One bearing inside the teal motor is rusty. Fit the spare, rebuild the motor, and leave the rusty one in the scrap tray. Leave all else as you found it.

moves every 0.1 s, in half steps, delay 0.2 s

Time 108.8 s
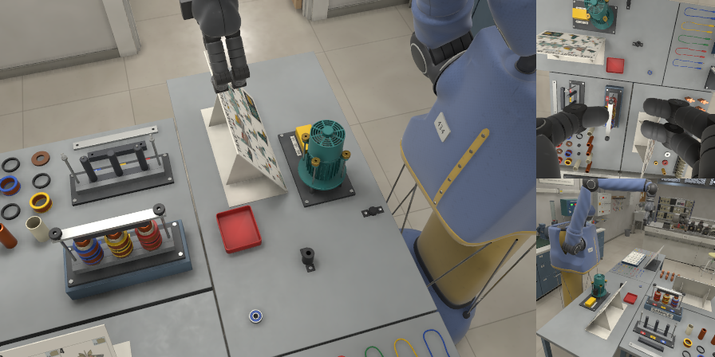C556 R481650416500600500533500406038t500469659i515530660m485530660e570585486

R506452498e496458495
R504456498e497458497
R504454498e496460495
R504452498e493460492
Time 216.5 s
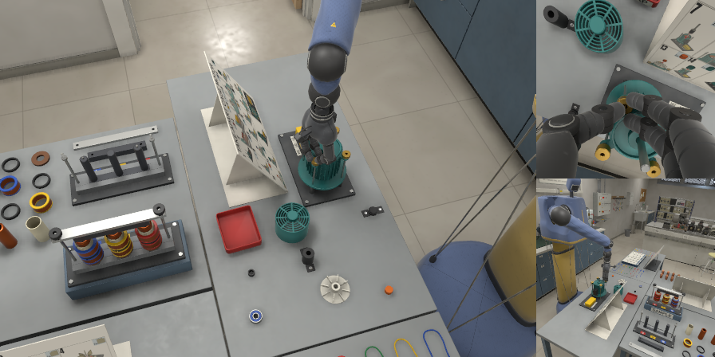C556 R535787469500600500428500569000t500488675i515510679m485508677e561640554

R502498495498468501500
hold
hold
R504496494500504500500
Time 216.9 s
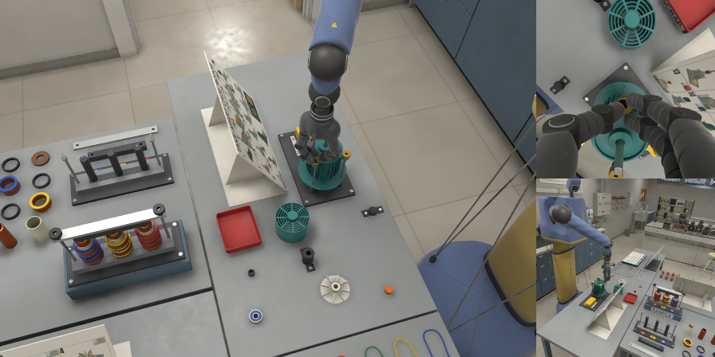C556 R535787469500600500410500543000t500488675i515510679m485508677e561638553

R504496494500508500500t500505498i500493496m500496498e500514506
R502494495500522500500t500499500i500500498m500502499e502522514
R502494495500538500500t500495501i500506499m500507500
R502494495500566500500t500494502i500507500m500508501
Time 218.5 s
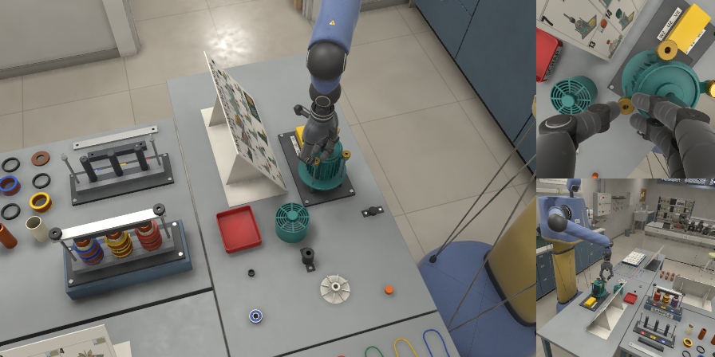C556 R535787469500600500581500558012t500482677i515517678m485517678e563652561

R502496499500598500500
R502496499500600500500e502518506
R504498498502598499500
R504498498502596499500
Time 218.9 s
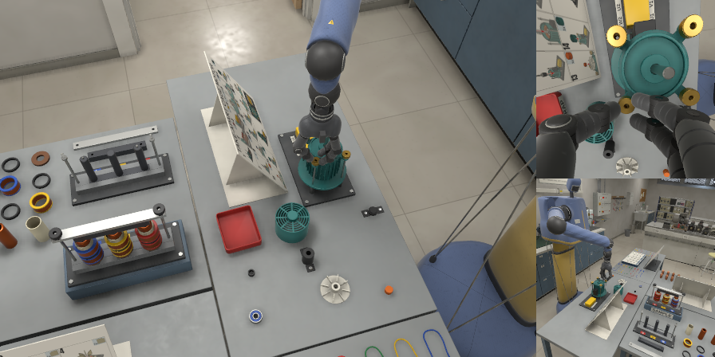C556 R535787469500600500599500489012t500482677i515517678m485517678e564656563

R504500498500600500500
R502498499501600502500
R502496499501598502500
R503496497500598500500e502508504
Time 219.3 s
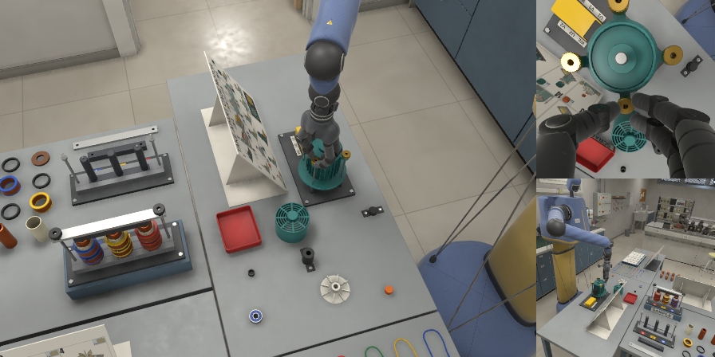C556 R535787469500600500568500427012t500482677i515517678m485517678e565660564

R504498498500600500500
R501498497500598500500
R504500498502598499500
R502496499500598500500
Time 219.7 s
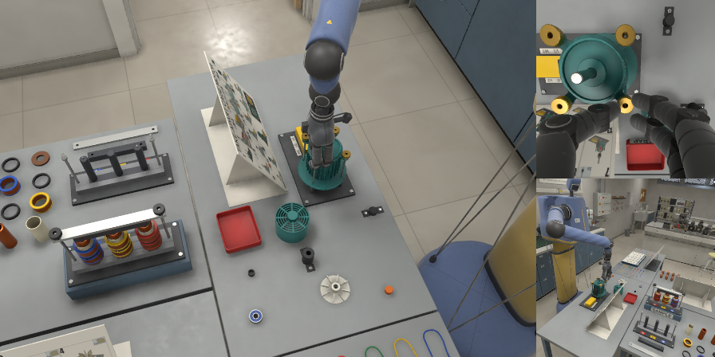C556 R535787469500600500503500400012t500482677i515517678m485517678e565663565

R502496499500598500500e502508504
R503496501501600502500
R503496497501600502500
R504498498500598500500e504516505
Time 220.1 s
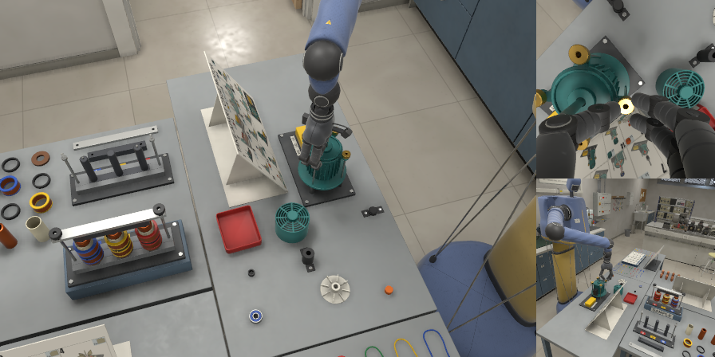C556 R535787469500600500437500422012t500482677i515517678m485517678e566666565

R504502498500600500500
R501500497500596500500
R504502498500566500500
R502496499500528500500
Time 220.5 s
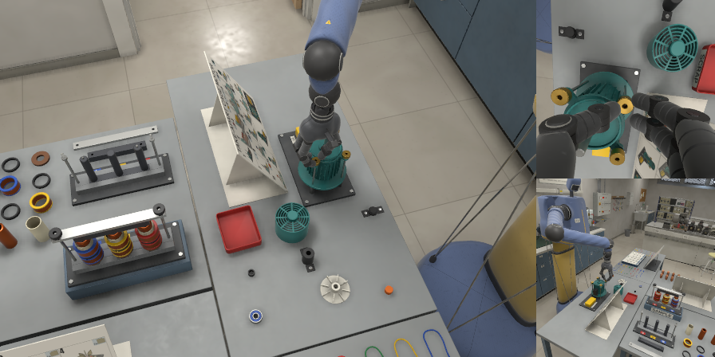C556 R535788469500600500402500483012t500482677i515517678m485517678e566669566

hold
hold
R503498497t500502500i500498500m500498500
Rt500505500i500495500m500495500
R504498498500498500500e501496502
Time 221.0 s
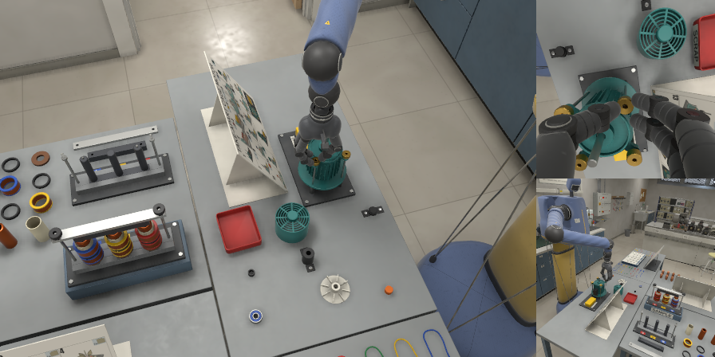C556 R535787469500600500400500495012t500482677i515517678m485516678e567670566

R502498499500492500500t500505500i500495500m500495500
R502498499500480500500t500506500i500495500m500495500
R502498499500464500500t500506500i500495500m500495500
R502498499501436502500t500502499i500499500m500499500
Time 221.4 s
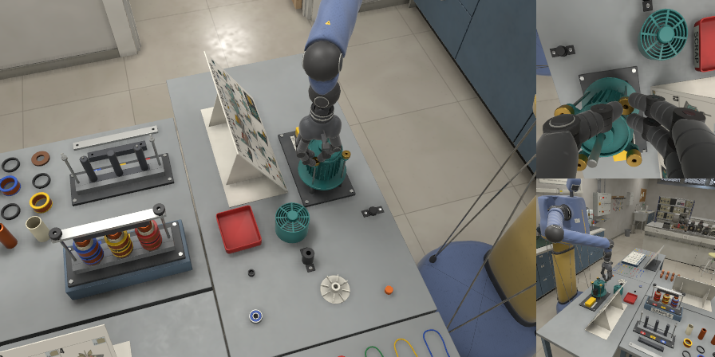C556 R535787469500600500400500491003t500485677i515512678m485511678e566669566

R502500499501414502500t500507497i500495498m500494498e496486495
R502500499500402500500t500510495i500491496m500491496
R502500499500400500500t500512495i500489496m500490496
R502500499500400500500e499490498
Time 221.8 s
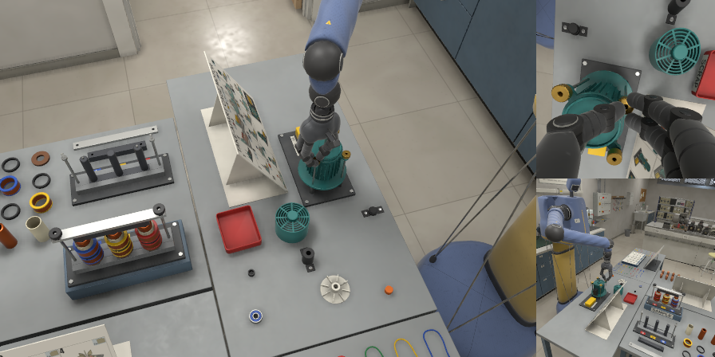C556 R535787469500600500416500445000t500489676i515511679m485510679e566666565

R502500499500400500500
R502500499500402500500
R502500499500402500500
R502500499500400500500e496484495
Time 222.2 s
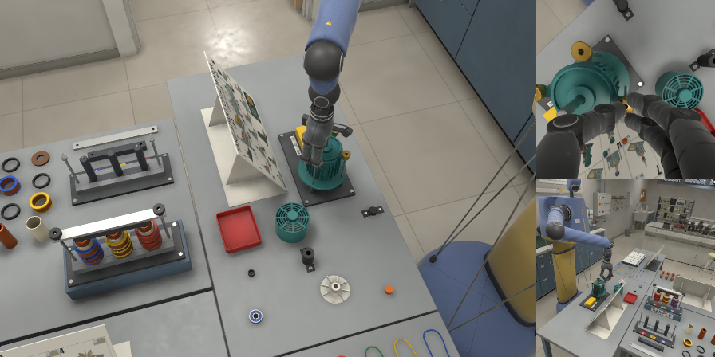C556 R535787469500600500473500404000t500489676i515510679m485509679e565664565

R502500499500402500500
R502500499500400500500e497480497
R502500499500400500500
R502500499500400500500
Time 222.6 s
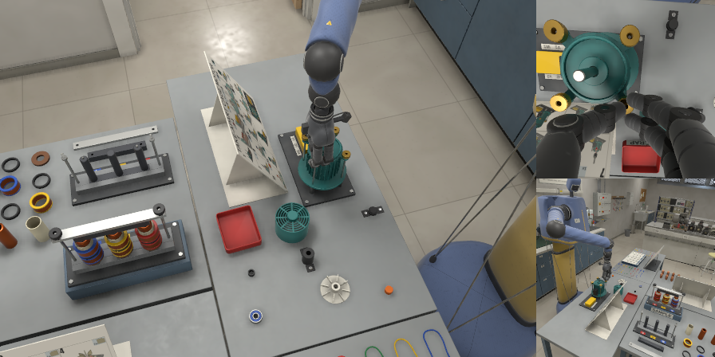C556 R535787469500600500543500410000t500489676i515510679m485509679e565660563

R502500499498400501500e500486500
R502500499498402501500
R502500499501400502500
R502500499501400502500e497486493
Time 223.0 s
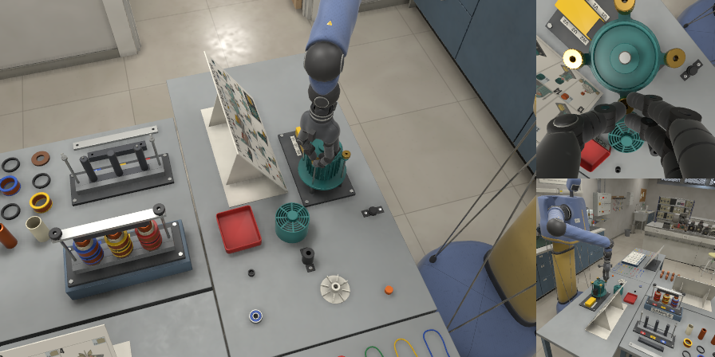C556 R535787469500600500592499461000t500489676i515511679m485510679e564657563

R502500499500402500500
R502500499500402500500
R502500499500400500500e497486493
R502500499500402500500
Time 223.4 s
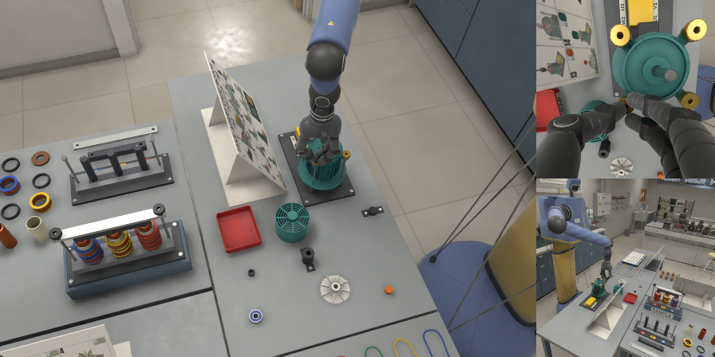C556 R535787469500600500595500531000t500489676i515511679m485510679e563654561

R502500499500402500500e498482494
R502500499498402501500
R502500499498400501500e499482492
R502500499501400502500
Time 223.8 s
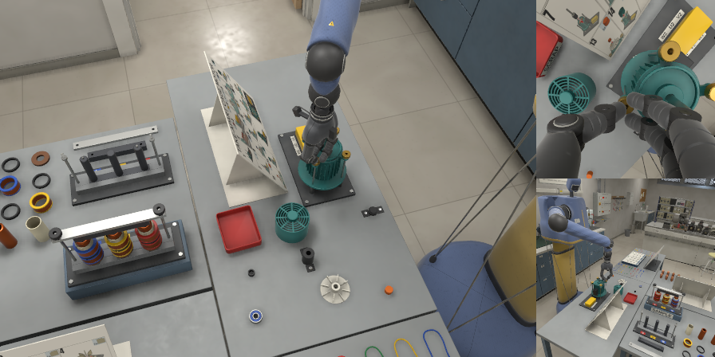C556 R535787469501600500551500586000t500489676i515511679m485510679e563649559

R501500497501400502500
R501500497500400500500e496484491
R499500498500400500500
R501500497500400500500
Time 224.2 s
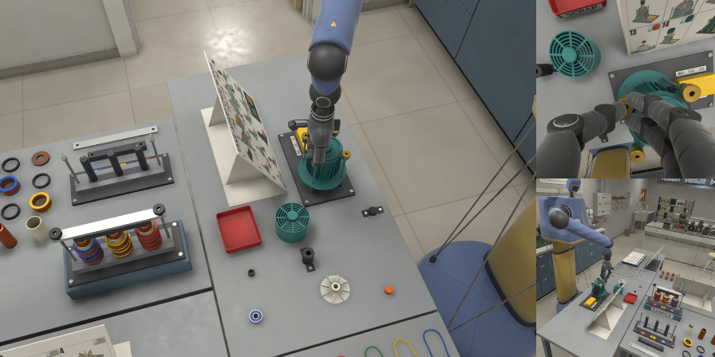C556 R535787469500600500482500598000t500489676i515511679m485510679e562645557

R501500497498402501500e498482490
R501500497498404501500
R501500497500434500500
R501500497500470500500
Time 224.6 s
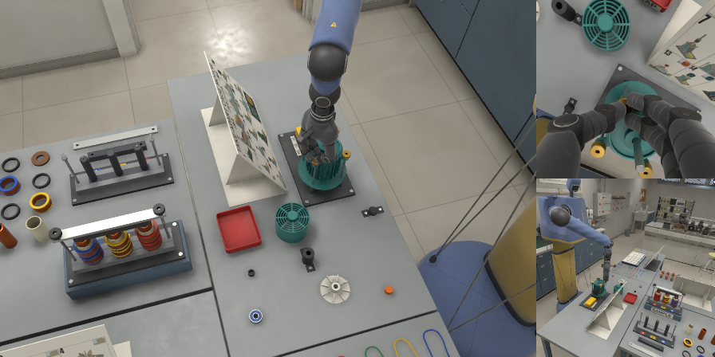C556 R535787469500600500422500562000t500489677i515510679m485510679e562640555

hold
hold
R501500497500504500500
R501498497500508500500t500508496i500493496m500493496e502520510
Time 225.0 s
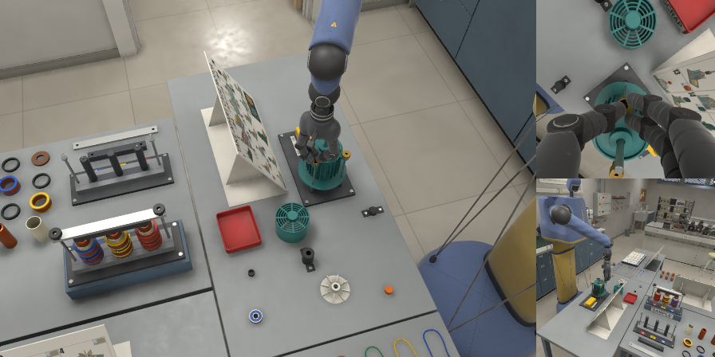C556 R535787469500600500410500544000t500489677i515510679m485509679e562640554

R501498497501520502500t500501498i500500498m500500498e505538524
R501496497501538502500t500494500i500505499m500506499
R501496497501566502500t500493501i500507500m500507500
R503496497501588502500t500492501m500508501
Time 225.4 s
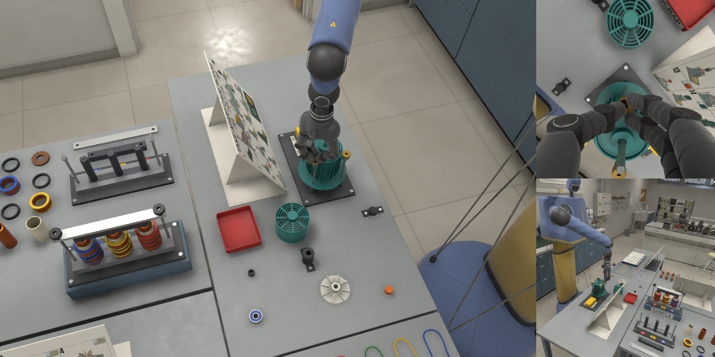C556 R535787469500600500415500552000t500489676i515511678m485510678e562644557

R506496498500598500500t500496500m500504500e505524513
R504496498500598500500t500499500i500501500
R504496498500600500500
R504496498501598502500e503518512
